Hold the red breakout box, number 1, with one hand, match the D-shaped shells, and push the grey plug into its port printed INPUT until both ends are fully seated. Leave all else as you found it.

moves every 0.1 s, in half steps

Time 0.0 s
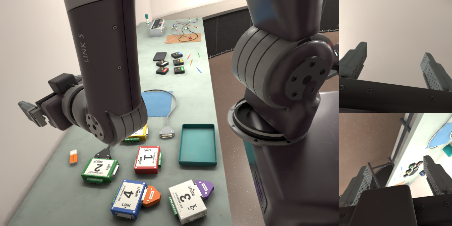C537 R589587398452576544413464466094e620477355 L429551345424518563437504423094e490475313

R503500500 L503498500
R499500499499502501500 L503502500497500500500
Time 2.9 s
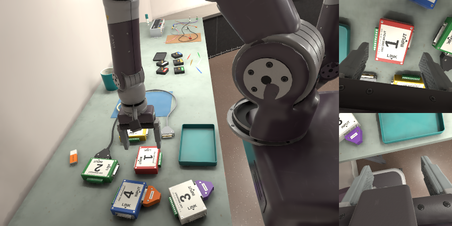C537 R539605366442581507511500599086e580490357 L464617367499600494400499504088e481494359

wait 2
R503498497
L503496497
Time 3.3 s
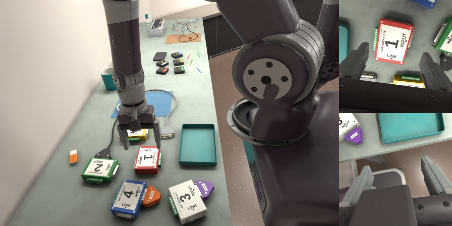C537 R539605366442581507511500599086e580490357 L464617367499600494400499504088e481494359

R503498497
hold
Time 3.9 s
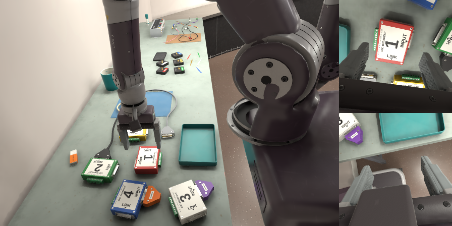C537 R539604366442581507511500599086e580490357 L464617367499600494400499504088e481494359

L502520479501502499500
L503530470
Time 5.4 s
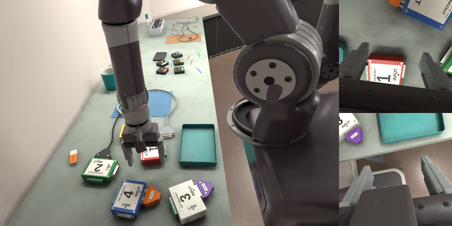C537 R539604366442581507511500599086e580490357 L466628360500600495400500503088e478502357

L521498529500488500500
L516498521500492500500
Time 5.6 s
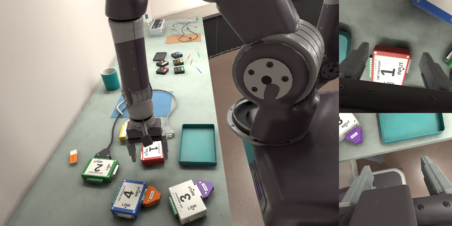C537 R539604366442581507511500599086e580490357 L468627364500600494400500497088e480502360

L509498510501496499500
hold
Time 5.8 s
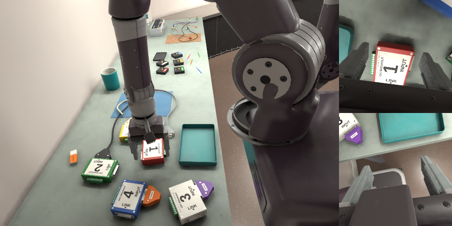C537 R539604366442581507511500599086e580490357 L469627366500600494400500495088e480502361

hold
hold
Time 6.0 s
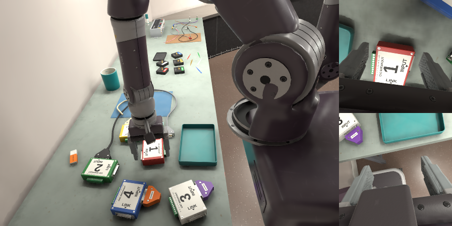C537 R539604366442581507511500599086e580490357 L469627366501600495400500495088e480502361

L503502497
L501508499
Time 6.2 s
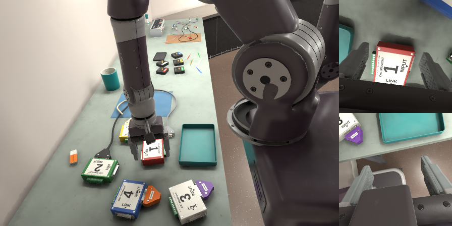C537 R539604366442581507511500599086e580490357 L469628366501600495400500495088e480502361

L500514497
R501498499 L500520497
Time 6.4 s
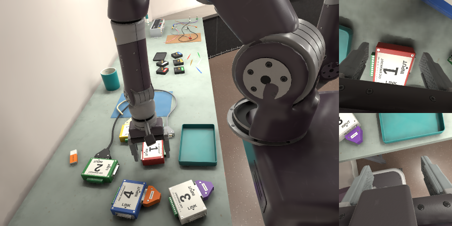C537 R539604366442581507511500599086e580490357 L469629366501600495400500495088e479504361

L501516499
L501508499
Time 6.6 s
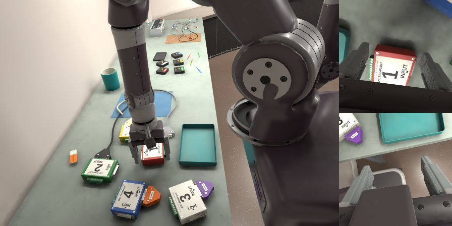C537 R539604366442581507511500599086e580489357 L469632366501600495400500495088e479506362

L503504497
hold
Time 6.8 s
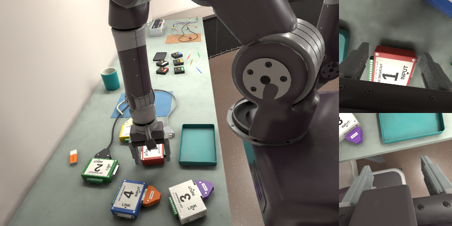C537 R539604366442581507511500599086e580489357 L469632366501600495400501495088e479507362

hold
L500498500500500500460
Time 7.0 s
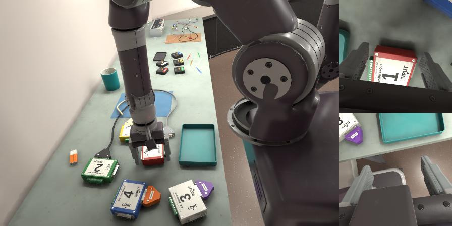C537 R539604366442581507511500599086e580489357 L469632366501600495400500495088e479507362

L500498500500500500460
L501498499501500501460
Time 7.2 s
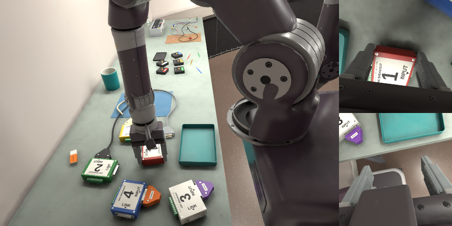C537 R539604366442581507511500599086e580489357 L469632366501600495400500495070e479507362

L501498499501500501490
L501498499500500500490
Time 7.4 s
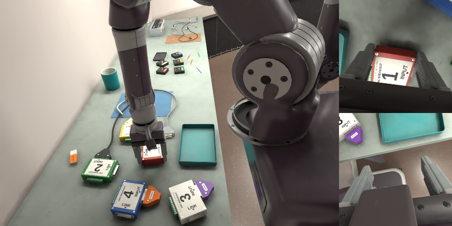C537 R540604366442581507511500599086e580489357 L469632366500600495400500495070e479507361

L503498497500500500490
hold
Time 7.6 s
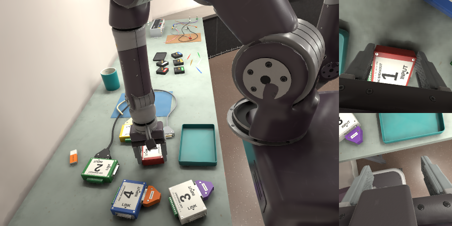C537 R539604366442581507511500599086e580489357 L469632366500600495400500495070e479507361

hold
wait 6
L506492497
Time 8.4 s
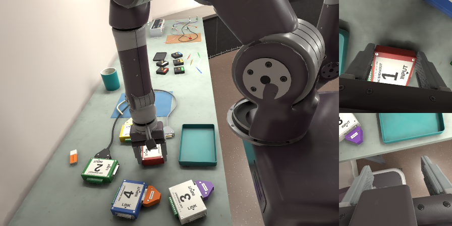C537 R539604366442581507511500599086e580489357 L469632366500600495400500495070e479507361

L506484497500502500500
L506472500500506500500
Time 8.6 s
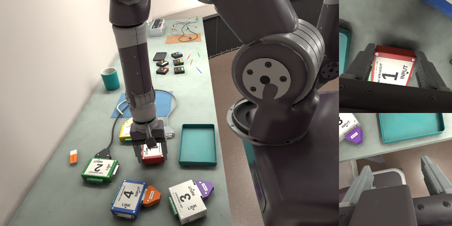C537 R539604366442581507511500599086e580489357 L469630366500600495400500496069e480505361

L508462500500512500500
L514462501500522500500
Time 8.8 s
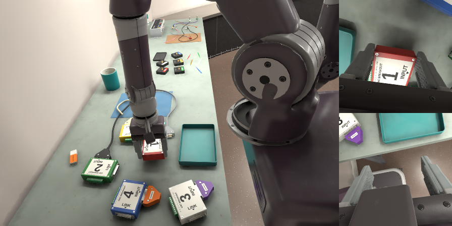C537 R539604366442581507511500599086e580489357 L470626366500600495400500502069e481501361

L520470501500532500500
L525482501500542500500
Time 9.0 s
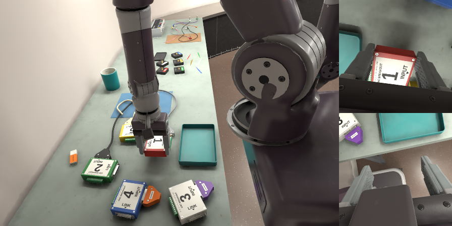C537 R539604366442581507511500599086e580489357 L473623367499600495401500516069e484498361

L531492504500550500500
L534496504500554500500
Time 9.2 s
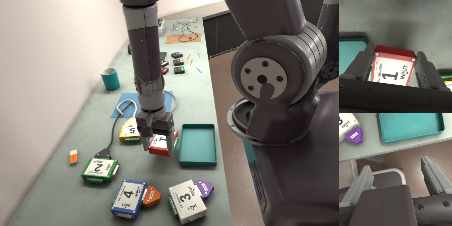C537 R539604366442581507511500599086e580489357 L476623367498600495407500536069e487497362

L534496504500556500500
L534496504501556499500
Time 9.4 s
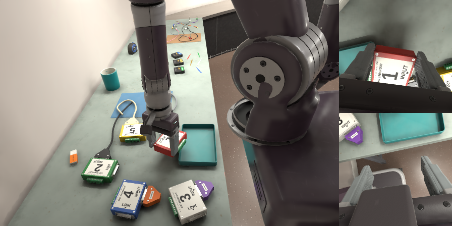C537 R539604366442581507511500599086e580489357 L480622368497600495417500556069e490497362

L535496503501556499500
L535496503500556500500
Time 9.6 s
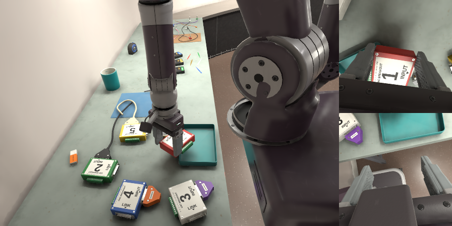C537 R539604366442581507511500599086e580489357 L483622368496600496431500573069e493497362

L535496503500556500500
R492502500 L535494503501556499500
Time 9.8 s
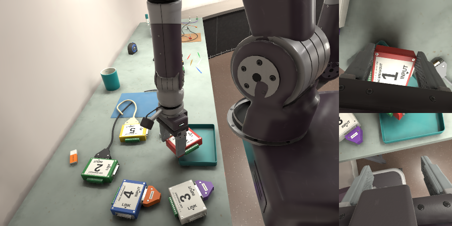C537 R539604366442581507511500599086e580489357 L487622369495600497449500586069e497497362

R477504502 L534494504501556499500
R459510505 L534496504500556500500
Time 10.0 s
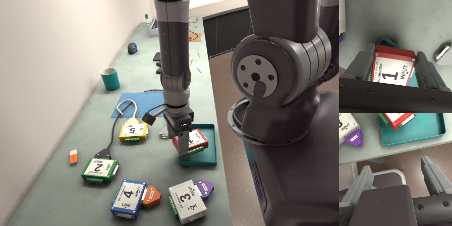C537 R537605366442581507511500599086e579490356 L490622370495600498464500593069e501496361

R443514509 L534498504500554500500
R437516509 L531496504501550499500
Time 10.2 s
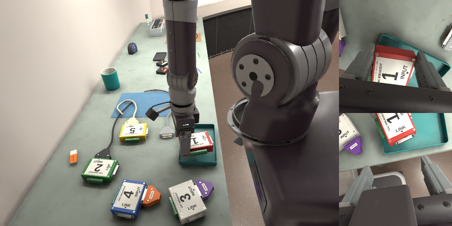C537 R529607367442581507511500599086e575493355 L494622370494600499490500599069e504496361

R439514507 L527494503501544499500
R454510507 L521496499500532500500
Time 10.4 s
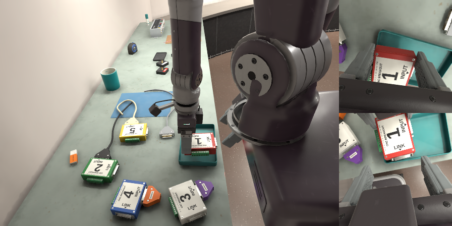C537 R522609368442581506511500599086e572496354 L497621371494600500506500600069e507496360

R473506503 L514496501499518499500
R487500501 L508496500499508499500
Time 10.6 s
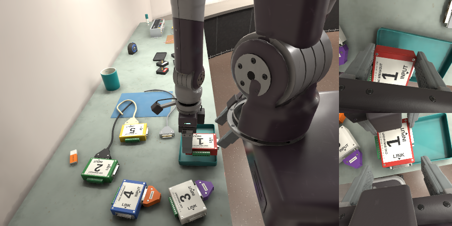C537 R519610369442581507511500599086e570497354 L498621371495600500511501599069e508495361

R497498500
hold
hold
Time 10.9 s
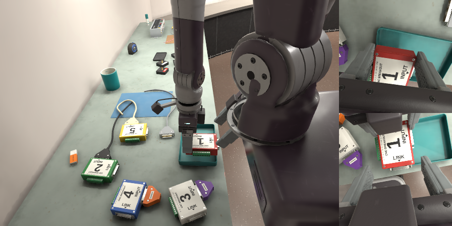C537 R519610369442581507511500599086e570497354 L498621371495600500511501599069e508495361

R499502499500500503500
R496508501
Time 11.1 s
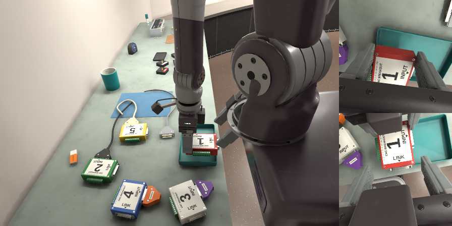C537 R519610369442581507511500599086e570498354 L498621371495600500511501599069e508495361

R494516503497502503500
R491522502496502504500 L501498499501500499500
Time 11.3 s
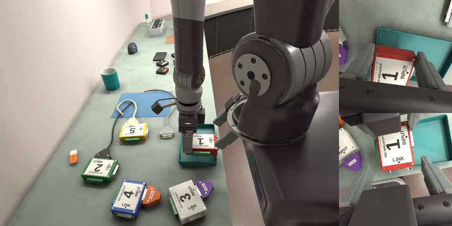C537 R518612369441580506512501599086e569500355 L498621371495600500511501599069e508495361

R494526503
R499530501500500503500
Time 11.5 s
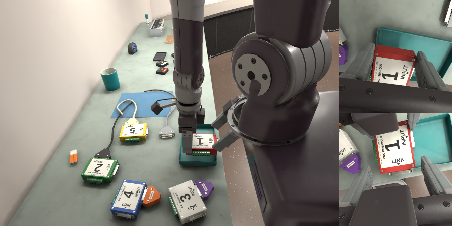C537 R517615370440580505512503599086e568503356 L498621371495600501511500599069e508495361

R501530499
R501528499
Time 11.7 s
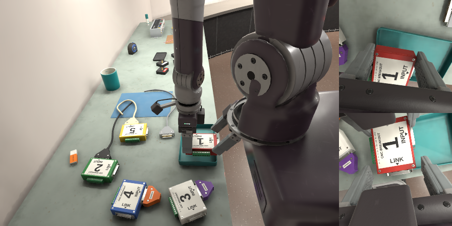C537 R517619370439579505512503599086e567507357 L498621371495600501511500599069e508495361

R501520499
R503514497
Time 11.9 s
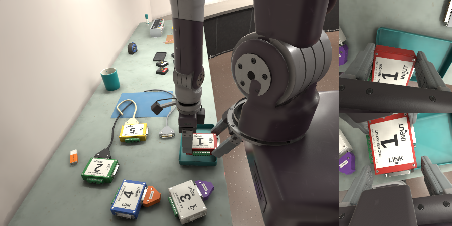C537 R517621370439579505512503599086e566509358 L498621371495600501511500599069e508495361

R501506499
hold
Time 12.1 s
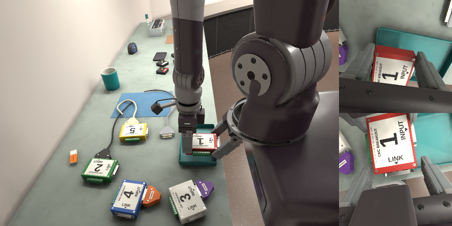C537 R517622370439579505512503599086e566510358 L498621371495600501511500599069e508495361

hold
R503498497500500500460
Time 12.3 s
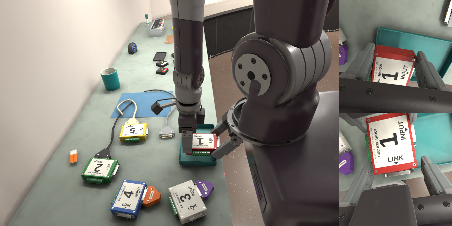C537 R517622370439579505512503599086e566510358 L498621371495600501511500599069e508495361

R501498499500500500460
R501498499500500500460
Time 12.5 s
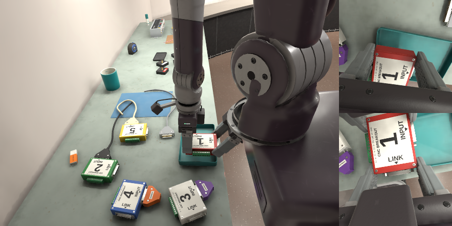C537 R517622370439579505512503599069e566510358 L498621371495600501511500599069e508495361

R501498499500500500490
R501498499500500500490
R501498499500500500490
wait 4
L501498499501500501519
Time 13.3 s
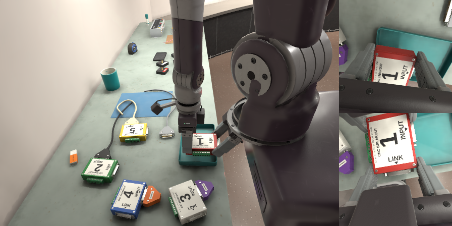C537 R517622370439579505512503599069e566510358 L498621371495600501511500599069e507495361

hold
hold
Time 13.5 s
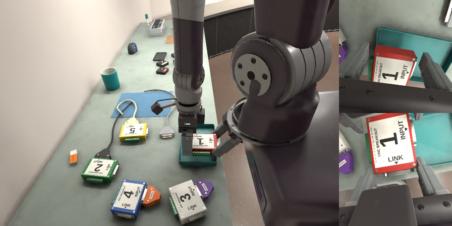C537 R517623370439579505512503599069e566510358 L498621371495600501511500599088e508495360

hold
L501494499
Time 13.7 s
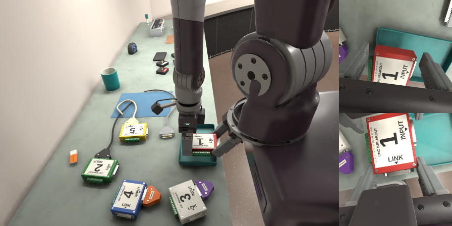C537 R517623370439579505512503599069e566510358 L498621371495600501511500599088e508495360

L501486499
L500476500500504500500
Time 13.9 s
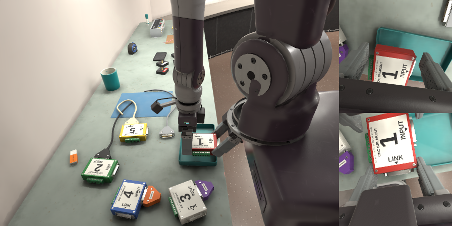C537 R517623370439579505512503599069e566510358 L498620371495600501511499599088e508494360

L498468504500510500500
L492470512501520501480
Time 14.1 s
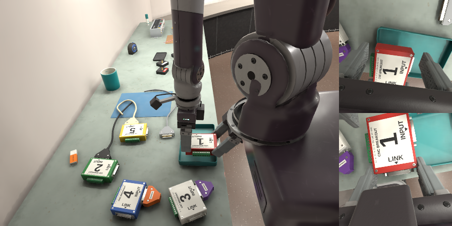C537 R517623370439579505512503599069e566510358 L498616372495600501515499599088e508491361

L486476523503530503500
L483482529503540503500
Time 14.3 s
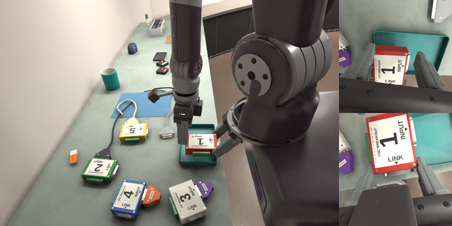C537 R517623370439579505512503599069e566510358 L496614374494600503526499597068e507488361

L480488535504548504500
L477494537504550504500
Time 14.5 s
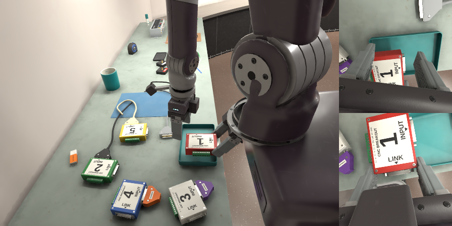C537 R517623370439579505512503599069e566510358 L494613378493600506543498590068e506487363

L477498537504550504500
R501498499 L477506537505552506500
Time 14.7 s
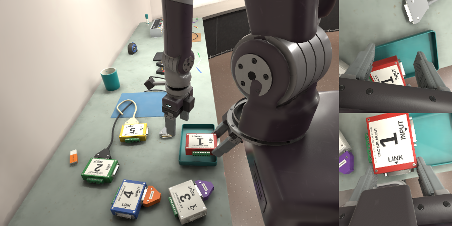C537 R517622370439579505512503599069e566510358 L491613382493599508560498580068e504488365

L477512537505552506500
L479518536504550504500
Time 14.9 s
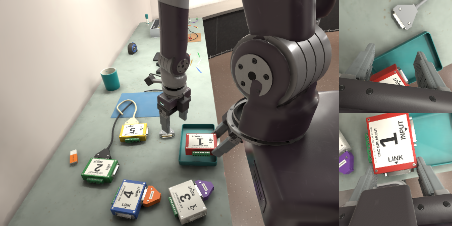C537 R517623370439579505512503599069e566510358 L489614386493599511572497569068e502490366

L479522536506550503500
L479526536507550505500
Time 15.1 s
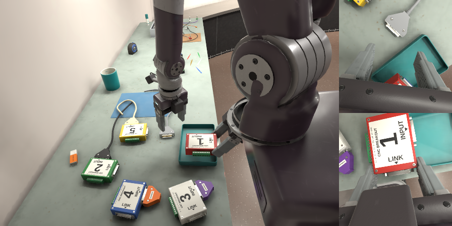C537 R517623370439579505512503599069e566510358 L486616390494599513584498554068e500494368

L479530536505550506500
L480534535505548506500
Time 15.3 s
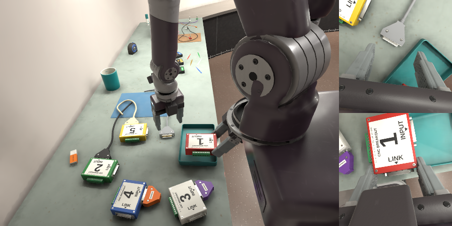C537 R517623370439579505512503599069e566510358 L483620394496599516593498536068e498498369

L482536530506544503500
L486530523506534503500
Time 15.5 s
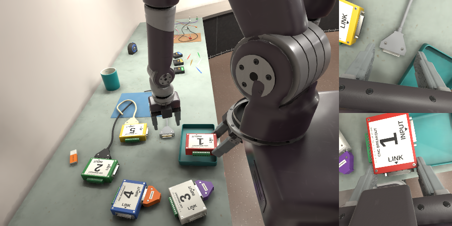C537 R517623370439579505512503599069e566510358 L481625398498598519599499514068e495503371

L492520515503522503500
L497510508501512501500
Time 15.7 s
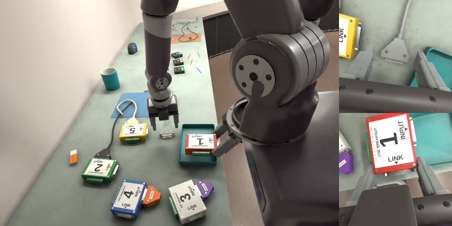C537 R517623370439579505512503599069e566510358 L480628400499598520600500505068e494506371

hold
hold
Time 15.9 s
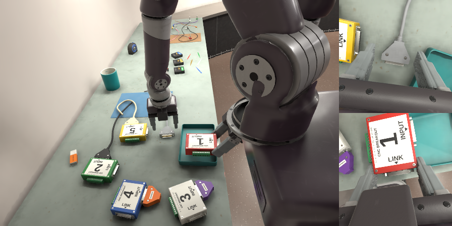C537 R517623370439579505512503599069e566510358 L479629401500598520600500503068e494507372

hold
hold
